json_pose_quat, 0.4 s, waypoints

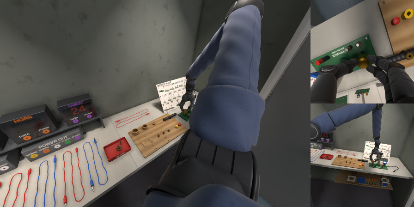R 313 -959 68, 0 -1 -100, 75 66 0, 23, tips 0 -23 176, 15 23 178, -15 22 177. Base. Head -57 33. Camera 100 -86 701, 45 -70 -55, -84 -54 0
{"arm": {"position": [0.313, -0.959, 0.068], "rotation": [0.004, 0.412, 0.911, -0.003], "gripper": 0.023, "thumb": [0.000, -0.023, 0.176], "index": [0.015, 0.023, 0.178], "middle": [-0.015, 0.022, 0.177]}, "base": [0.000, 0.000, 0.000], "head": [-1.001, 0.579]}

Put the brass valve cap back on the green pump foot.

{"arm": {"position": [0.314, -0.955, 0.069], "rotation": [0.004, 0.412, 0.911, -0.004], "gripper": 0.008, "thumb": [0.000, -0.010, 0.171], "index": [0.015, 0.011, 0.174], "middle": [-0.015, 0.013, 0.174]}}
